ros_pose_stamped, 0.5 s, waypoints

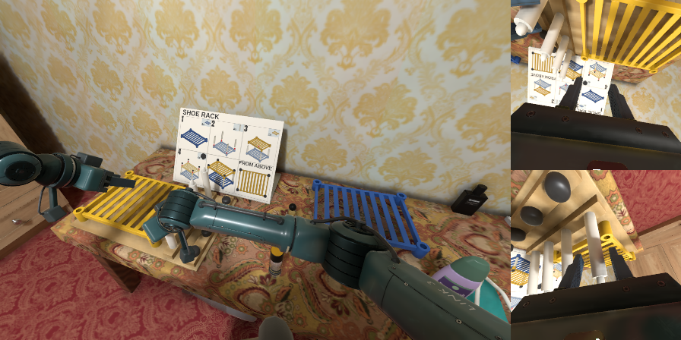R 444 269 118, 39 51 -76, -79 62 1, 46. L 499 384 217, 66 -22 -72, 32 95 0, 46. Base. Camera 116 7 564, 80 6 -60, 8 -100 0
right_pose: {position: {x: 0.4436, y: 0.2689, z: 0.1185}, orientation: {x: -0.411, y: 0.845, z: 0.154, w: 0.306}}
right_gripper: {position: 0.0457}
left_pose: {position: {x: 0.4993, y: 0.3841, z: 0.2169}, orientation: {x: 0.150, y: 0.915, z: -0.061, w: 0.371}}
left_gripper: {position: 0.0461}
base: {forward: 0.0000, left: 0.0000, turn_left: 0.000}

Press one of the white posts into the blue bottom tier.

right_pose: {position: {x: 0.4510, y: 0.2776, z: 0.0994}, orientation: {x: -0.411, y: 0.844, z: 0.154, w: 0.307}}
left_pose: {position: {x: 0.4995, y: 0.3842, z: 0.2169}, orientation: {x: 0.150, y: 0.914, z: -0.061, w: 0.371}}
base: {forward: -0.0001, left: 0.0001, turn_left: 0.000}
